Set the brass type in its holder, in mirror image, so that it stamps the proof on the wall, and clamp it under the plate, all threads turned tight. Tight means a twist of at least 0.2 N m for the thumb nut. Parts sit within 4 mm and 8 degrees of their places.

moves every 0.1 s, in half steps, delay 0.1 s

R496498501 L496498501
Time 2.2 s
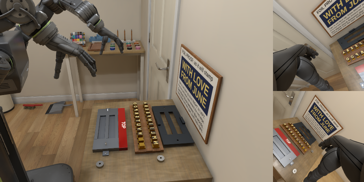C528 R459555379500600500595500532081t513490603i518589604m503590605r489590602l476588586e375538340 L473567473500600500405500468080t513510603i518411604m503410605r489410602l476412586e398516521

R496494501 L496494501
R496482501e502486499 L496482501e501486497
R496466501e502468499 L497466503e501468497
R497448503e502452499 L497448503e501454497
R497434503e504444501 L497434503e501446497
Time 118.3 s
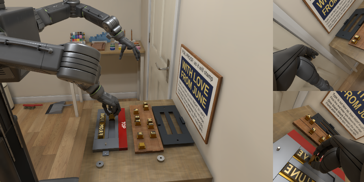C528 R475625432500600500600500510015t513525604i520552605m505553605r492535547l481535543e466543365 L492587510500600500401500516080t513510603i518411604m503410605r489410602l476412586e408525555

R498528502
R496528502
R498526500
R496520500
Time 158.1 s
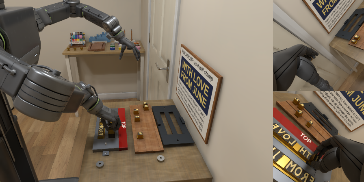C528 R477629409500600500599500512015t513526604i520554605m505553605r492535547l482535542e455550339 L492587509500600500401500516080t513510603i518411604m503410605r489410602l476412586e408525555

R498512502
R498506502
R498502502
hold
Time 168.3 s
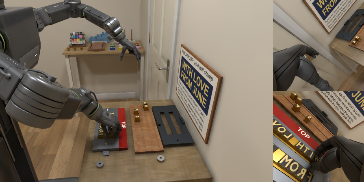C528 R477632406500600500599499512018t512523605i520553605m506553606r492535547l482535543e453551336 L494589508500600498401501514080t513511603i520411604m505410605r491466556l482467551e411526554

R498470500t500498500i500503500m500503500 L552550448482488500500
R510464496502500500500t500493500i500506500m500507500r500500502l500500502 L554552446480488498500
R532466490508500500500t501494500r500499503l500499503 L554552446480486498500
R562474482514502502500t501496500i500504500r500499507l500498505 L554552446480488498500
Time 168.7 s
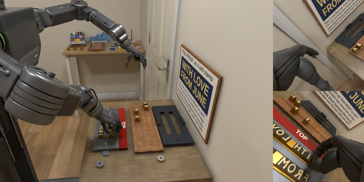C528 R478628405500600500599499511024t512521605i520557605m506557605r492535547l482535543e453548336 L503596500500599488400501508080t513511603i520411604m505410605r492466555l482467550e421528549

R590484472520504502500r500499505e484478476 L554552444480488500500
R612492466526504502500l500500503e488480482 L554554444480488500500
R624494464528504502500r500500502l501500503 L554554446480486500500
R628496462530506502500 L554554446480486500500
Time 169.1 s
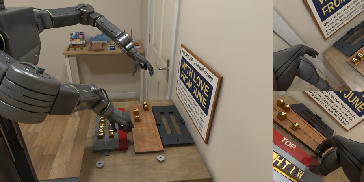C528 R488626403499600508599500510032t513517605i520561605m506561605r492534553l482533548e451545332 L510604492501598479400502502080t513511603i520411604m505410605r492466555l482467550e430534542

R630496462530506502500l500500501 L554554448480488500500
R630498462528506504500 L554554446480488500500
R630500462528506504500e534486544 L554554446480488500500
R620498466526506502500e538486552 L550548452482488500500
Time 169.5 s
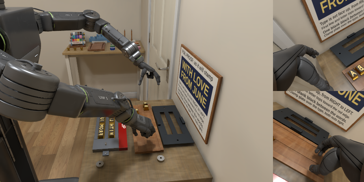C528 R511626397497597525600501507032t513517605i520561605m506561605r492534555l482533550e451543332 L521614482502594467400501494080t513511603i520411604m505410605r492466555l482467550e438542533

R598496474522504500500r500500501 L540540462486490502500
R582494480518504498500e534494554 L532530468488492500500
R572490482514504498500e514536528 L526524472490494500500
R568494482512506498500e500566516 L524524474490494500500
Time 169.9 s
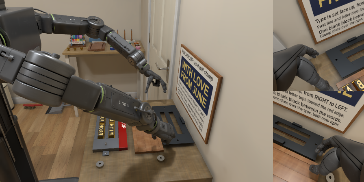C528 R528626393495592538600503506032t513517605i520561605m506561605r492534555l482533550e457540340 L528621475503591459401498489080t513511603i520411604m505410605r492466555l482467550e444548524

R566500478514504500500e496588518 L524526474490494500500
R558506478514504502500 L524524474492494500500
R536508486512502502500 L516518482494496500500
R516506494
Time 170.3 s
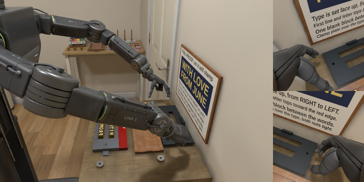C528 R538625391496590543600503504032t513517605i520561605m506561605r492534556l482533550e457551343 L532624471504589455401498487080t513511603i520411604m505410605r492466555l482467550e447553518

hold
hold
hold
hold
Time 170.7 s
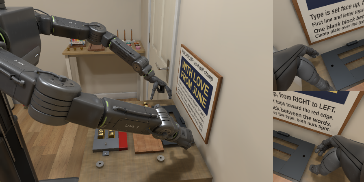C528 R542626389495588547600503503032t513517605i520561605m506561605r492534556l482533550e457555344 L534626469505588453401497485080t513511603i520411604m505410605r492466555l482467550e447554516

hold
hold
R494496504 L494498500
hold
R494496504
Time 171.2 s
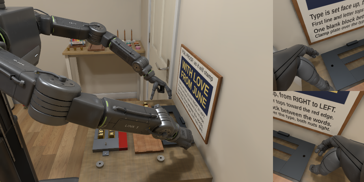C528 R542626389495588547600503503032t513517605i520561605m506561605r492534556l482533550e457555344 L534626469505588453401497485080t513511603i520411604m505410605r492466555l482467550e447554515

hold
R496496502
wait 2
Rt500497500i499502500m498499500r500496499l501498499
Rt500489500i498509500m498496501
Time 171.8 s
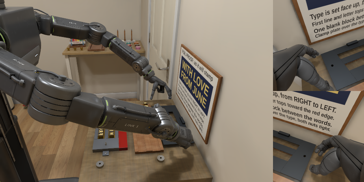C528 R542626390495588547600503503032t513517605i520561605m506561605r492534556l482533550e457555344 L534626469505588453401497485080t513511603i520411604m505410605r492466555l482467550e447554516

Rm498492497
Ri499509500m499492497r500497500l501498501
Rm500492497r500498501
Rm500492496r500498501
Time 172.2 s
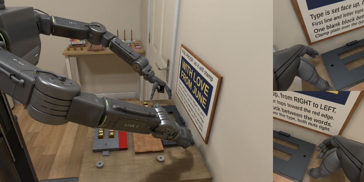C528 R542626390495588547600503503043t513506605i518571605m503554603r492529555l483530549e457555344 L534626469505588453401497485080t513511603i520411604m505410605r492466555l482467550e447554516

Rm501492496r500499501l501499502
Rm500492496
Rm500493495
Rm500493495l501499501
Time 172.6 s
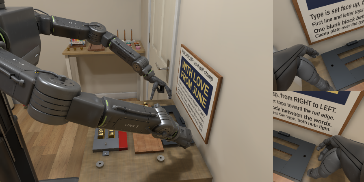C528 R542626390495588547600503503040t513506605i518573605m504544599r492528557l484529551e457555344 L534626469505588453401497485080t513511603i520411604m505410605r492466555l482467550e447554516

Rm501493495
Rm501494495
Rm501494495
Rm501494494
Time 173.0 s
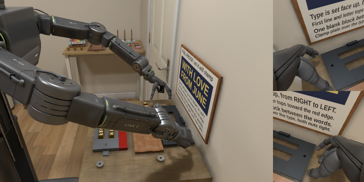C528 R542626390495588547600503503036t513506605i518573605m504536592r492528557l484528552e457555344 L534626469505588453401497485080t513511603i520411604m505410605r492466555l482467550e447554516

Rm501495494 Lt500495501i498505501m498506500r500506500l502504501
Rm500495494 Lt500484501i498506501m498519500
Rm500495494 Li498506501m498518501r500505501l502503502
Rm499495494 Li499506501m498513502l501501501
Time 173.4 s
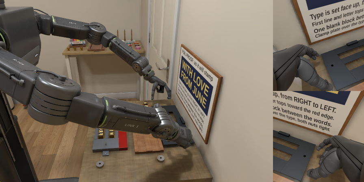C528 R542626390495588547600503503033t513506604i518573605m505529585r492528557l484528552e457555344 L534626469505588453401497485069t513501605i518416605m503422606r492471556l484471551e447554516

Rm500496493 Li500507501m500518497
Li500506500m501518496
Rm500499496 Li500504500m501518495
Rm500500497 Li500504499m501516492
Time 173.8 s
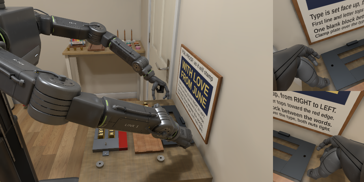C528 R542626390495588547600503503030t513506604i518573605m505524577r492528557l484528552e457555344 L534626469505588453401497485048t513495604i518424606m503443603r492472557l484472552e447554516

Rm500500497 Lm501515491
Rm500500497 Lm501514490
Rm500500497 Lm500513489
Rm500500497 Lm500511488
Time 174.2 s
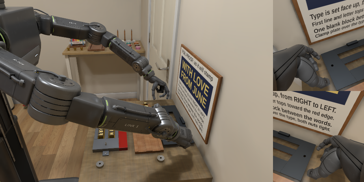C528 R542626390495588547600503503030t513506604i518573605m505525574r492528557l484528552e457555344 L534626469505588453401497485037t513495604i518427605m504461593r492472557l484472552e447554516

Rm500501497 Lm500510487
Lm500508487
Rm500501498 Lm500505489
R496500502m500501497 Lm500502491
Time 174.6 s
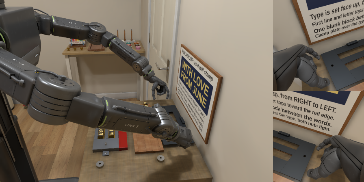C528 R542626390495588547600503503031t513506604i518573605m505525570r492528557l484528552e457555344 L534626469505588453401497485031t513495604i518427605m504474577r492472557l484472552e447554516

R502508504 L498508500m500500493
R508518506m500501497 L504520500500498500500m500499494
R512530506500498500500m500501497 L508532498m500498495
R512538506 L512538498m500498495
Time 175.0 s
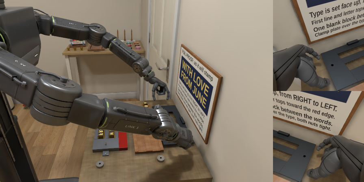C528 R542627390495588547600503503031t513506604i518573605m505526567r492528557l484528552e457556345 L535627469505588453401497485031t513495604i518427605m504474568r492472557l484472552e448555515

R510540506m500501498 L512538498m500497495
R506538506m500501498 L508536498m500497496
R502530506m500501498 L502530496
R498522508m500501498 L498522496
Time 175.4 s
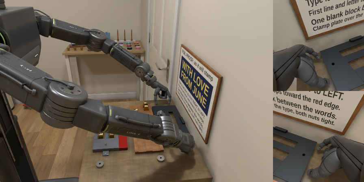C528 R545634391495588547600504504032t513506604i518573605m505528564r492528557l484528552e458563352 L537634469505588453401497485033t513495604i518427605m504471562r492472557l484472552e448562509

R496512510m500501498 L496512492
R494504512m500501498 L498504488
R494500514m500501498 L496500486
R494498516 L496498486
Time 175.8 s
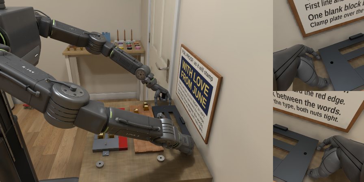C528 R545637392495588547600504504033t513506604i518573605m505529562r492528557l484528552e458566356 L538637467505588453401497484033t513495604i518427605m504470561r492472557l484472552e448565505

R494494512 L496494490
R494488508i500501500 L496490494
R496480506t502500500 L494480494t502500501
R496470506t503500500i501501500 L494470496t504500501i502499501e508474510
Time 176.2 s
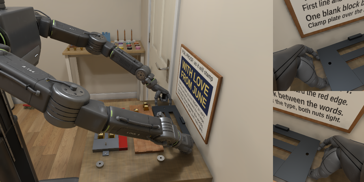C528 R545637393495588547600504504033t511506604i517573605m505530561r492528557l484528552e458565355 L538637466505588453401497484033t511495604i517427605m504470561r492472557l484472552e448565504

R494462504t505499500i502501500 L492462496t506500501i503499501
R488460504t507499500i503501500 L488460496t507500501i504499501
R488468506t509498500i504500501 L488468494t508500500i504501500
hold
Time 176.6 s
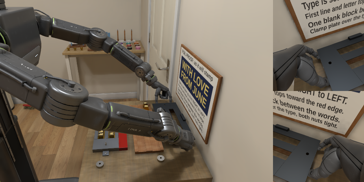C528 R545632393495588547600503504033t512506604i518574605m505530561r492528557l484528552e458562352 L538632467505588453401497484033t512494605i518426606m504470561r492472557l484472552e449560507

hold
hold
hold
hold
R480480506 L480478490
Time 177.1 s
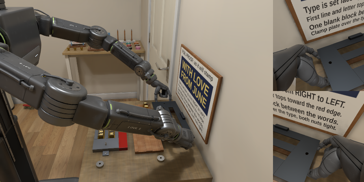C528 R545631393495588547600503504034t513505604i519573606m505530561r492528557l484528552e458560350 L537631467505588454401497484033t513494605i519427606m504470561r492472557l484472552e449558509

R462468504e498450464 L460466490
R438468502500500498500e494430448 L434468488
R416478500e490422446 L412478486
R398490498e486430448 L398488484
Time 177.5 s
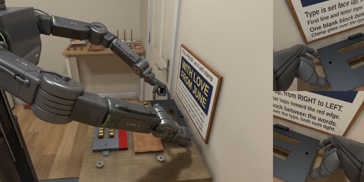C528 R541627393496588546600503504034t513505604i519573606m505530561r492528557l484528552e457554345 L533628466505589454401497484033t514494605i519427606m504470561r492472557l484472552e448553514

R388496500502498502500e466462436 L394494482
R382498500502498504500e444502422 L390494482498502500500
R376496498e424528412 L384494482
R374494496502500500500e420530418 L378494480
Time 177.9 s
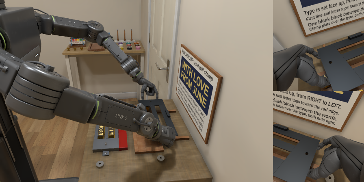C528 R528627391496589546600503504034t514505604i519573606m505530561r492528557l484528552e452546334 L520627465505589454401497484033t514494605i519427606m504470561r492472557l484472552e441554526

R372492496 L372494480
R372492496 L372494482
R374494498 L372494482e450520540
R374496496 L372496482e452518536
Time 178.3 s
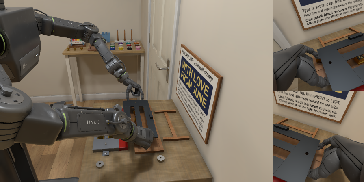C528 R506627389496589546600503503034t514505604i519573606m505530561r492528557l484528552e439551320 L499627463505589454401497484033t514494605i519427606m504470561r492472557l484472552e432558536

R374496496 L374496480e454518532
R380498496t498501500i498502499 L380500482e456520526
R390502498t498502500i496504498 L392502482e462522520
R410508500t498503501 L410508486e470522512
